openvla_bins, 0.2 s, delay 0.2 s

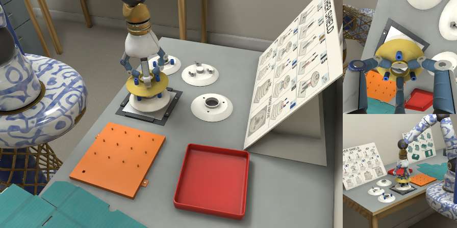R -68 -99 868, 7 72 69, 92 21 -32, 39, tips 0 -28 133, 23 13 132, -24 14 132. Base. Camera 614, -6 -72 -69

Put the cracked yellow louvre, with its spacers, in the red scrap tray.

127 124 124 128 128 128 43 128 128 128 128 128 128 128 128 128 128 128 128
